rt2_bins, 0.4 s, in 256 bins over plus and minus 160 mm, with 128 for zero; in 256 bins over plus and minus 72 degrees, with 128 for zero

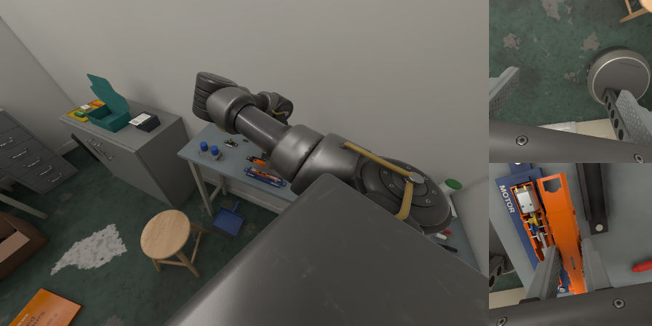R 409 -458 908, 0 0 -100, 39 -92 0, 25. L 373 522 1172, 0 0 -100, 0 -100 0, 110. Base. Head -41 49. Camera 109 -51 1484, 50 -43 -75, -65 -76 0

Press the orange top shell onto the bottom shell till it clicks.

0 123 141 125 128 128 128 221 128 128 128 128 128 128 0 128 128 128 128 128
